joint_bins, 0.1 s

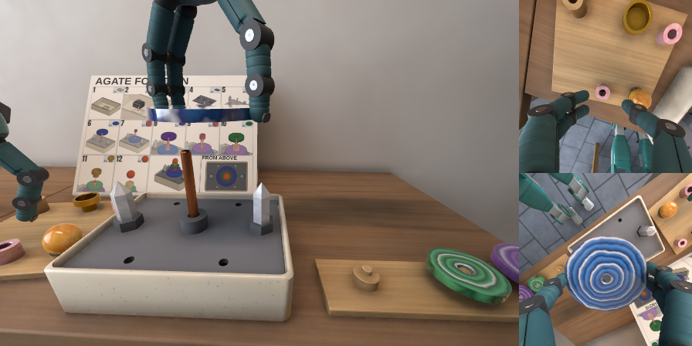R joints 115 40 -69 102 102 -96 40, 416 6 207, 0 -1 -100, 66 75 0, 108, tips 0 -62 146, 12 63 147, -12 63 147. L joints 82 79 -63 112 -90 85 -29, 454 282 77, -1 0 -100, 14 -99 0, 46, tips 0 32 146, 12 -31 147, -12 -31 147. Torso joints 435. Base. Head -9 21. Camera 195 -13 211, 93 -14 -35, -15 -99 0

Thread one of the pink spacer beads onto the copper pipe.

127 123 126 122 125 130 127 187 128 128 128 128 128 128 128 128 128 128 128 128 128 128 128 128 93 128 128 128 128 128 128 128 128 128 128 128 128 128 128 128
